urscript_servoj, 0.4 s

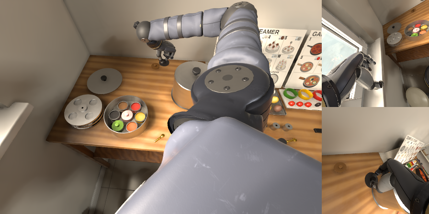R joints 66 79 -83 97 55 -98 131, 413 -570 1017, 0 0 -100, -34 -94 0, 5, tips 15 32 124, 16 59 125, 7 45 63, -10 42 56, -22 42 51. L joints 72 77 -45 127 97 -78 11, 420 260 1255, 0 0 -100, -77 63 0, 40, tips 15 -9 124, 15 -84 126, 6 -44 74, -10 -40 66, -21 -39 59. Torso joints 831. Base. Head -56 58. Camera 89 -57 1528, 30 -44 -85, -83 -56 0
servoj([1.1504, 1.3765, -1.4520, 1.7000, 0.9569, -1.7155, 2.2902]) # right
rq_move(242) # right
set_thumb([0.015, 0.032, 0.124]) # right
set_index([0.016, 0.059, 0.125]) # right
set_middle([0.007, 0.045, 0.063]) # right
set_ring([-0.010, 0.042, 0.056]) # right
set_little([-0.022, 0.042, 0.051]) # right
servoj([1.2644, 1.3467, -0.7894, 2.2103, 1.6915, -1.3635, 0.1872]) # left
rq_move(150) # left
set_thumb([0.015, -0.009, 0.124]) # left
set_index([0.015, -0.084, 0.126]) # left
set_middle([0.006, -0.044, 0.074]) # left
set_ring([-0.010, -0.040, 0.066]) # left
set_little([-0.021, -0.039, 0.059]) # left
set_torso([0.831])
set_base([0.000, 0.000, 0.0000])
set_head([-0.9757, 1.0126])

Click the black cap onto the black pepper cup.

servoj([1.1309, 1.2695, -1.4362, 1.9174, 0.8770, -1.7901, 2.3055]) # right
rq_move(255) # right
set_thumb([0.017, 0.049, 0.119]) # right
set_index([0.019, 0.043, 0.119]) # right
set_ring([-0.011, 0.042, 0.056]) # right
set_little([-0.021, 0.042, 0.051]) # right
servoj([1.2637, 1.3477, -0.7893, 2.2103, 1.6920, -1.3625, 0.1866]) # left
set_ring([-0.010, -0.040, 0.065]) # left
set_base([0.000, 0.000, 0.0003])
